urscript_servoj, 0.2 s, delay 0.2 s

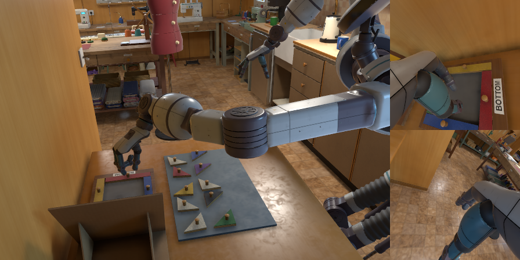R joints 30 142 -34 122 -24 6 154, 560 -546 224, 0 0 -100, 100 0 0, 119, tips 21 -14 152, 30 130 154, 6 130 155. L joints 119 34 -94 73 52 -87 99, 949 278 91, 2 0 -100, -56 -83 -1, 12, tips 21 -35 153, 23 -81 155, 9 -54 92. Torso joints 352. Base. Camera 433 1197 738, 24 -87 -44, -97 -25 -4
servoj([0.5283, 2.4755, -0.5939, 2.1363, -0.4136, 0.0966, 2.6937]) # right
rq_move(0) # right
set_thumb([0.021, -0.014, 0.152]) # right
set_index([0.030, 0.130, 0.154]) # right
set_middle([0.006, 0.130, 0.155]) # right
servoj([2.0796, 0.5868, -1.6491, 1.2774, 0.9033, -1.5229, 1.7333]) # left
rq_move(230) # left
set_thumb([0.021, -0.035, 0.153]) # left
set_index([0.023, -0.081, 0.155]) # left
set_middle([0.009, -0.054, 0.092]) # left
set_torso([0.352])
set_base([0.000, 0.000, 0.0000])

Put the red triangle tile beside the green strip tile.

servoj([0.5276, 2.4773, -0.5936, 2.1366, -0.4134, 0.0958, 2.6942]) # right
servoj([2.0808, 0.6471, -1.6538, 1.5915, 0.9119, -1.6420, 1.8715]) # left
rq_move(229) # left
set_thumb([0.022, -0.035, 0.154]) # left
set_middle([0.009, -0.054, 0.093]) # left
